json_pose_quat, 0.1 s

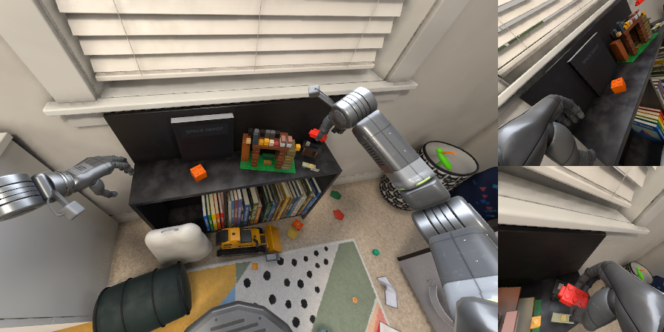R 644 -401 181, 13 11 -99, 67 -74 1, 26, tips 15 27 124, 24 67 125, 7 68 125, -10 42 56, -22 42 51. L 601 242 123, 22 -15 -96, -79 55 -26, 57, tips 14 -11 124, 21 -82 125, 4 -82 125, -13 -83 121, -28 -85 109. Camera 232 -21 628, 57 -19 -80, -22 -97 7
{"right": {"position": [0.644, -0.401, 0.181], "rotation": [0.028, -0.929, -0.360, -0.080], "gripper": 0.026, "thumb": [0.015, 0.027, 0.124], "index": [0.024, 0.067, 0.125], "middle": [0.007, 0.068, 0.125], "ring": [-0.010, 0.042, 0.056], "little": [-0.022, 0.042, 0.051]}, "left": {"position": [0.601, 0.242, 0.123], "rotation": [0.061, -0.457, 0.880, -0.118], "gripper": 0.057, "thumb": [0.014, -0.011, 0.124], "index": [0.021, -0.082, 0.125], "middle": [0.004, -0.082, 0.125], "ring": [-0.013, -0.083, 0.121], "little": [-0.028, -0.085, 0.109]}}

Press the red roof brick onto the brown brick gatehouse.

{"right": {"position": [0.649, -0.376, 0.197], "rotation": [0.038, -0.898, -0.432, -0.079], "gripper": 0.011, "thumb": [0.018, 0.054, 0.114], "index": [0.022, 0.054, 0.121], "middle": [0.006, 0.055, 0.120], "ring": [-0.010, 0.043, 0.056], "little": [-0.021, 0.041, 0.051]}, "left": {"index": [0.021, -0.083, 0.125], "ring": [-0.012, -0.084, 0.121]}}
